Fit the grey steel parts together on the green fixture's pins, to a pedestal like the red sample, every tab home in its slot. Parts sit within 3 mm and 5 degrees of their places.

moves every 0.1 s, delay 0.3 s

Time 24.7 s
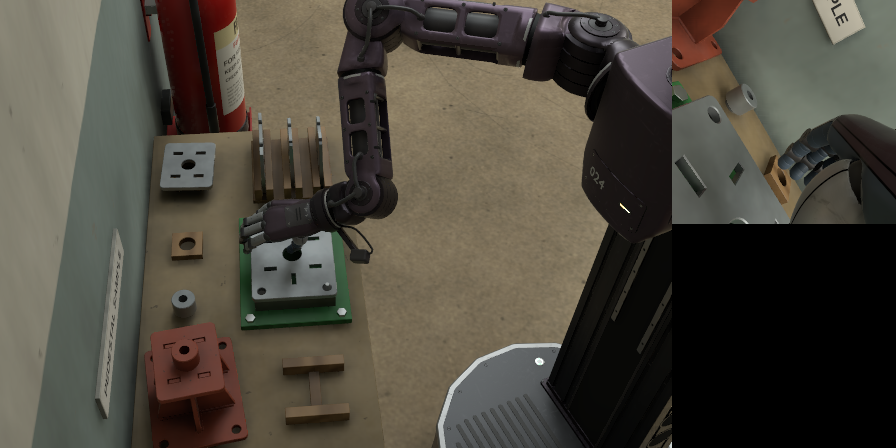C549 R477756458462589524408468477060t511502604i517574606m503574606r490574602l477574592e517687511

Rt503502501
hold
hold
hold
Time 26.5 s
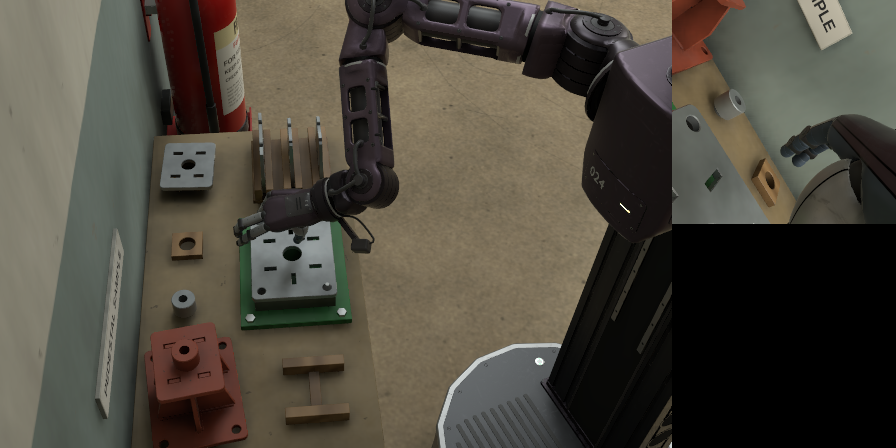C549 R477752460464590524408469477065t513501605i520577605m506580605r492533556l482533551e518684513

R495470545494502491500t500515500i500487500m500488500
R494475550493503490500t500511500i500489500m500488500
R493483553492503490500t500503500i500495500m500490500
R492492554492503489500t500502500i500497500m500495500
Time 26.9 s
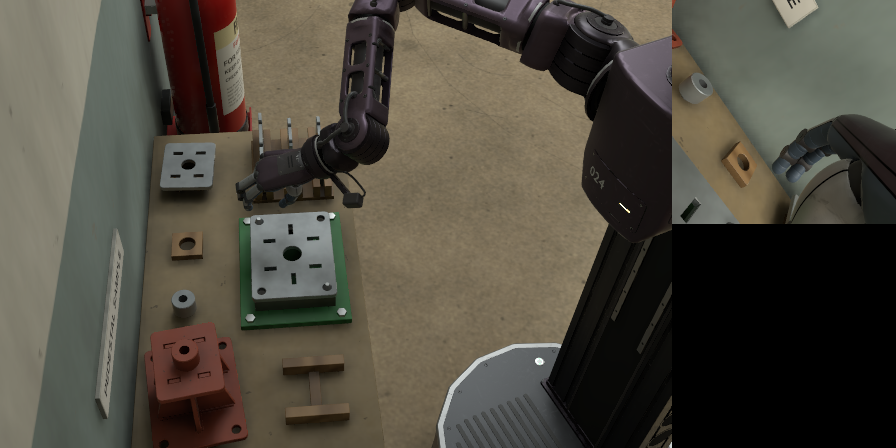C549 R475741474473595518405477481035t513517604i520562605m506566605r492533556l482533550e528679532

R492498554493503489500i500498500m500499500
R493503550494503490500t501512497i499493498m500496498r500501498l500500499
R494508545494502491500t500503500i500498500m500498500r500501500l501500500
R495510537495502493500t501510497i499495499m499494498r500500499l500500499
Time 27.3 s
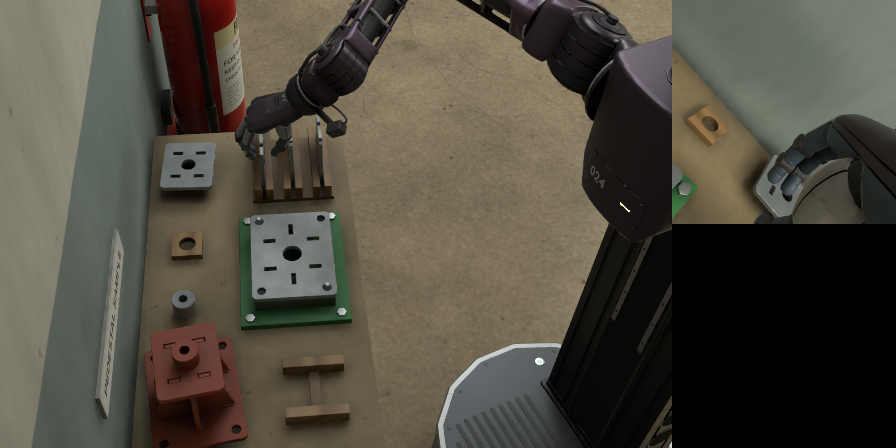C549 R473737496488599508401489487022t513521604i520556605m506557605r492533556l482533550e542682548

R496510527497502495500t499495501i500504501m500501501r500500501l500500501
R498507515499501497500
R500503506
R500501501500500500500t500497501
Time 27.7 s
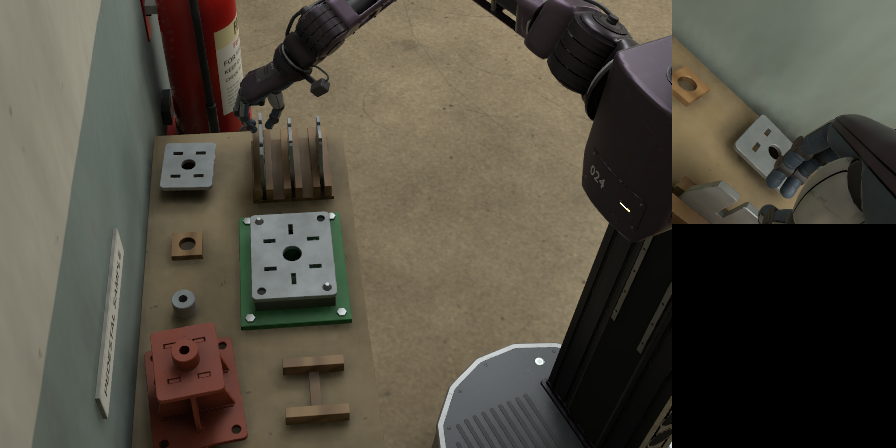C549 R471741512499600500400499490010t513529603i519552604m505553604r492534555l482533549e549686553

hold
hold
hold
hold
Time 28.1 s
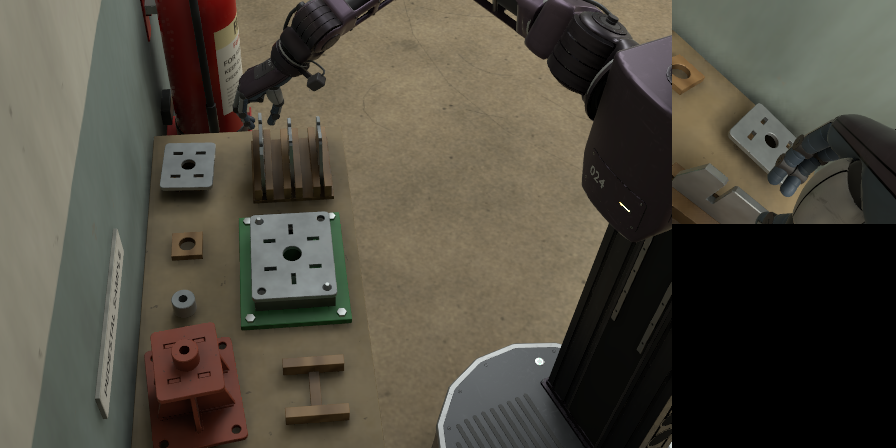C549 R471742514500600500400500491020t512523605i520556605m505555605r492534555l482533550e549686553

R501499498
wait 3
R500507499
R499515500
R500518501
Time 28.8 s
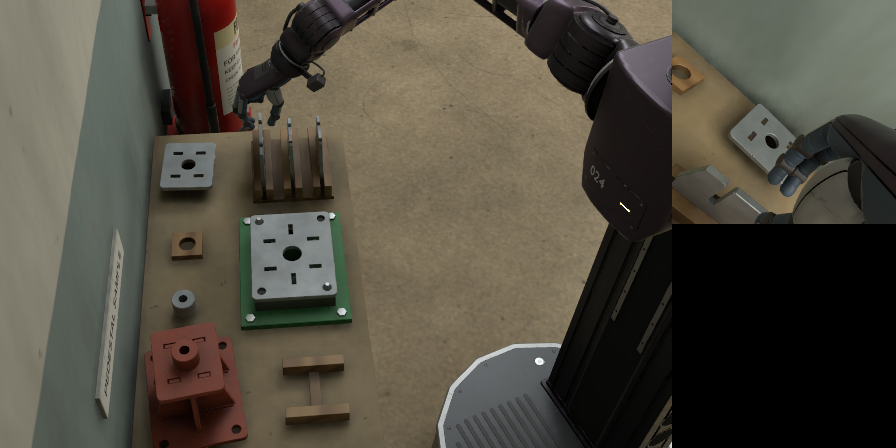C549 R471742513500600500400500491020t512523605i520556605m505555605r492534555l482533550e549686553

R500517500
R501516500
R501513499
R501508499
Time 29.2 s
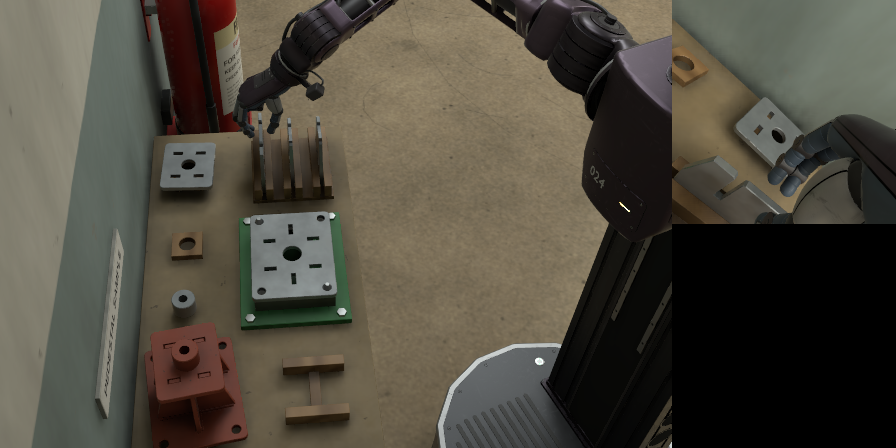C549 R470748514500600500400500490020t512523605i520556605m506555605r492534555l482533550e548686552

hold
hold
hold
Rt502514499i498491499m498491500
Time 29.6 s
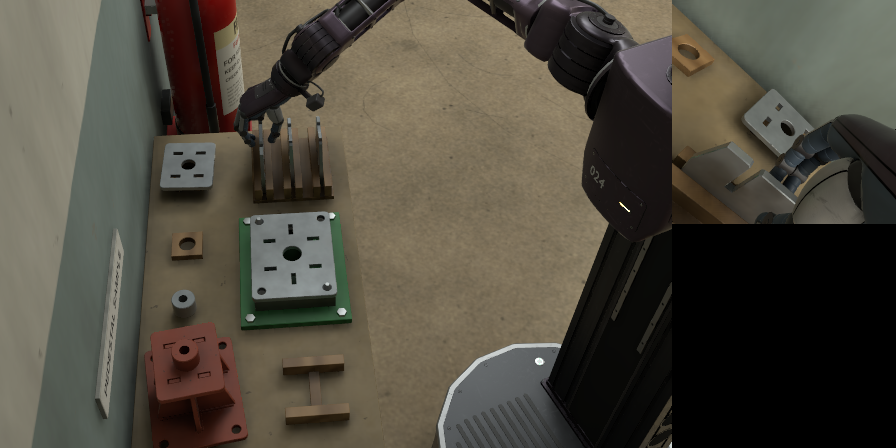C549 R470752514500600500400500491020t512523605i520556605m505555605r492534555l482533550e547687552

hold
Rt501511499i499491499m498492500
Rt500505499i499492499
Rt500508498i499490498m500494499
Rt500511496i499489496m501493498
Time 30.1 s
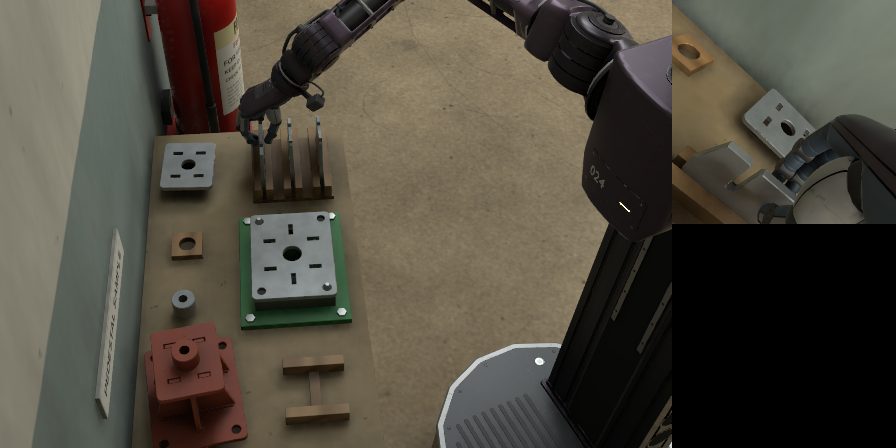C549 R470752514500600500400500491004t514533604i518549605m504549606r492534555l482533550e547687552

Rt501515494i499485494m501492497
Rt501519491i499484492m501493496
Rt502523489
Rt502527486m500494495
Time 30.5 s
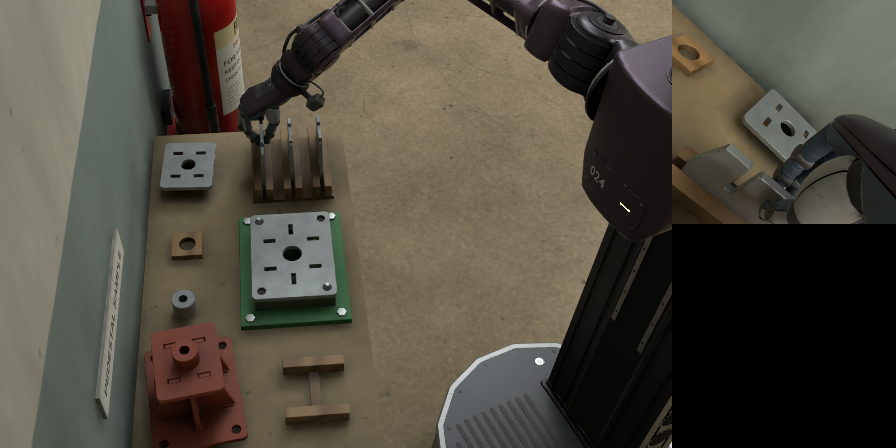C549 R470752513500600500400500491002t513531605i518545605m503546606r492534555l482533550e547687552

hold
hold
hold
R501490499
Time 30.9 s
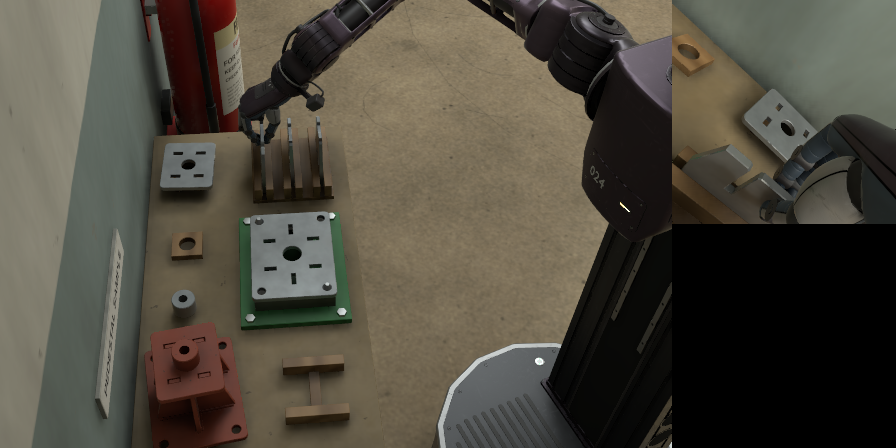C549 R470752514500600500400500491000t513532604i517545605m504546605r492534555l482533550e547687552

R501481499
R501468498
R502463495
R507468479
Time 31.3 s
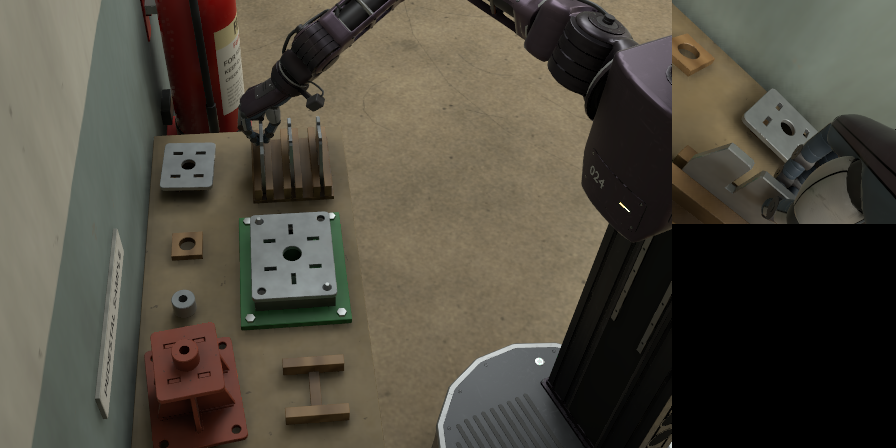C549 R470751514500600500400500491000t513533604i517546605m503547605r492534555l482533550e548686552

R512479461500500501500
R516490449500500502500
R517496447500500502500
R517498447500500502500
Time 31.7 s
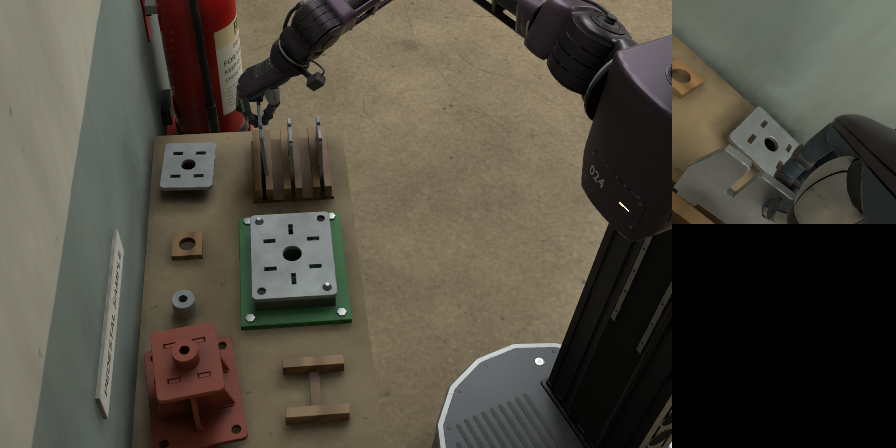C549 R472739509500600500400500491000t512533604i517546605m503547605r492534555l482533550e547685552

R517498446499500502500e475489476
R518498446e473489471
R518498447499500502500e473489467
R517500450
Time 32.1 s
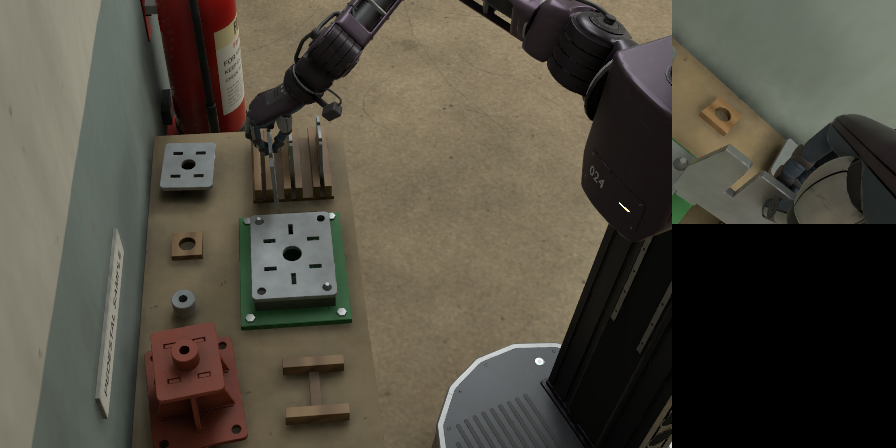C549 R478737487497600500400497491000t512533604i517546605m503547605r492534555l482533550e538682544

R514501455500500502500
R511503466
R508504478
R505502489
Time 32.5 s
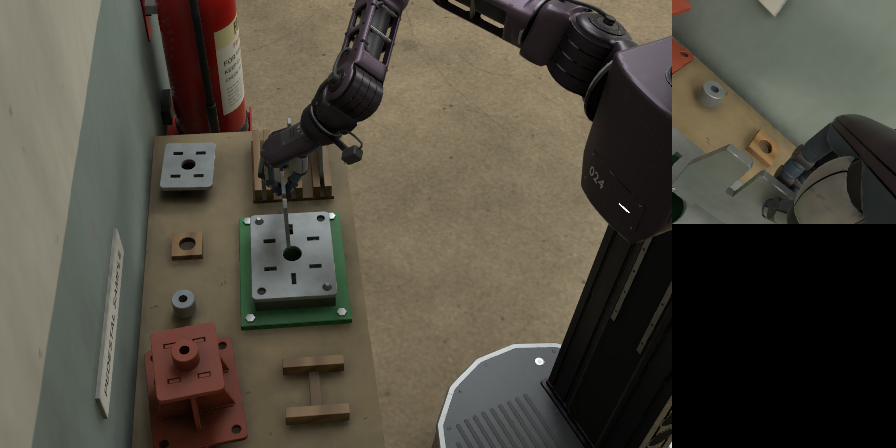C549 R484738466494600499401494491000t512533604i517546605m503547605r492534555l482533550e527678531

hold
hold
R502498500
hold
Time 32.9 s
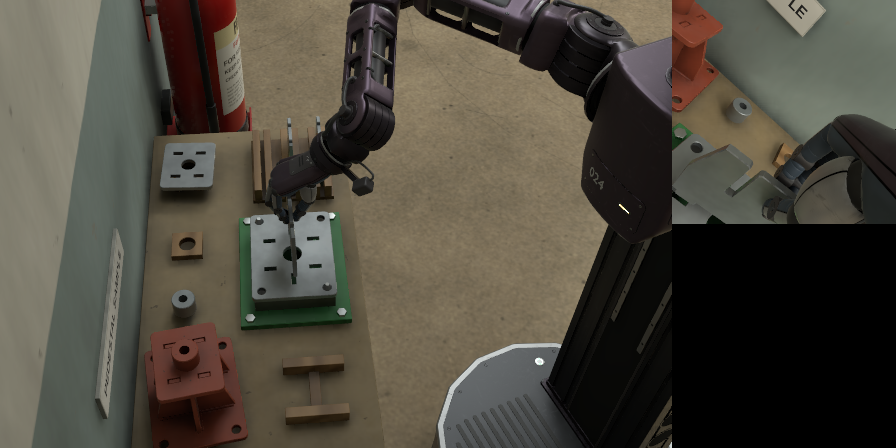C549 R486740458494600499401494491000t512533604i517546605m503547605r492534555l482533550e524678525

R502500500499500501500
R501502500497501502500
R501504500496502502500
R501505500497502502500
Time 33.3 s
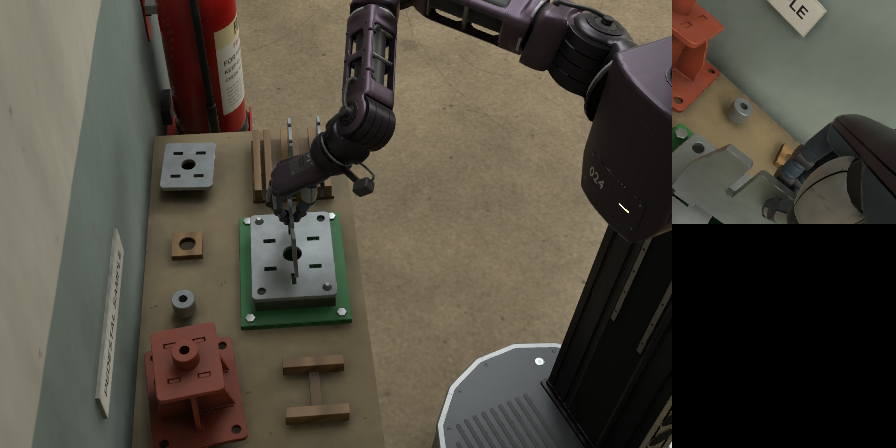C549 R486740458494600499401494491000t512533604i517546605m503547605r492534555l482533550e524679526

R502506500
R502505499499501501500
R502505499
R502504499
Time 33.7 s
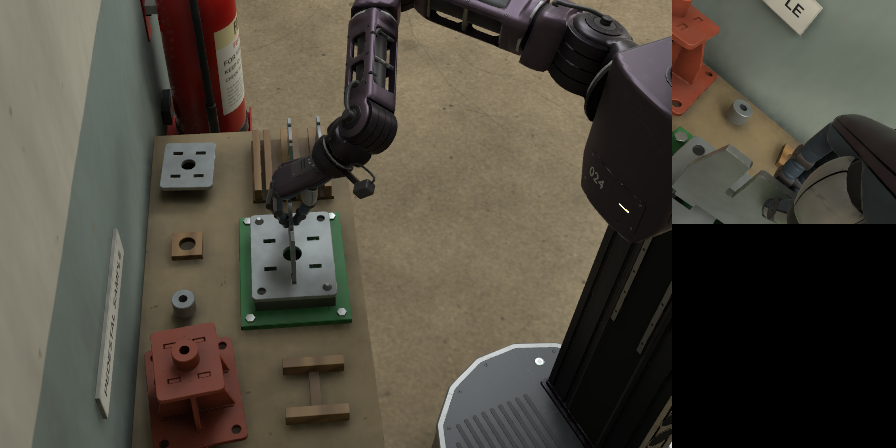C549 R486742458491599495401491493000t512533604i517546605m503547605r492534555l482533550e524681526

R501502500
R501500500
hold
hold
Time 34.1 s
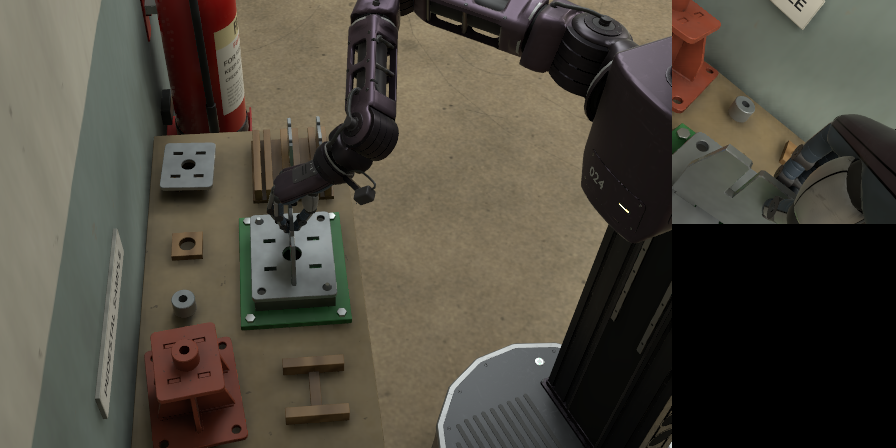C549 R486745458491599494401490494000t512533604i517546605m503547605r492534555l482533550e524682526

R502501500t499502500i500498499m500499500
Rt500499500i500499500m500499500
Rt500498500i500502500m500502500
Rt500497500i499504500m500504500
R500500499t500493500i500508500m500509500
